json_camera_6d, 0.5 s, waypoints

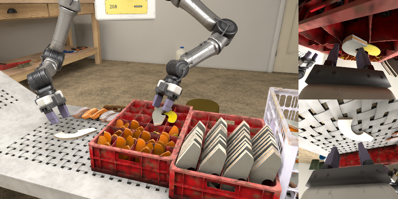R -366 75 977, 39 90 18, 41 -34 84, 52. L 50 29 1002, -39 92 -2, 68 28 -68, 48. Base. Camera 825, 0 -93 -37
{"right": {"position": [-0.366, 0.075, 0.977], "rotation": [-0.824, 0.256, 0.506, 0.413, -0.341, 0.845], "gripper": 0.052}, "left": {"position": [0.050, 0.029, 1.002], "rotation": [0.623, 0.279, 0.731, 0.676, 0.278, -0.682], "gripper": 0.048}, "base": [0.000, 0.000, 0.000]}

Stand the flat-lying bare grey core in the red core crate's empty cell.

{"right": {"position": [-0.366, 0.075, 0.977], "rotation": [-0.824, 0.254, 0.506, 0.414, -0.340, 0.844], "gripper": 0.052}, "left": {"position": [0.050, 0.028, 1.001], "rotation": [0.623, 0.279, 0.731, 0.677, 0.277, -0.682], "gripper": 0.008}, "base": [0.000, 0.000, 0.000]}
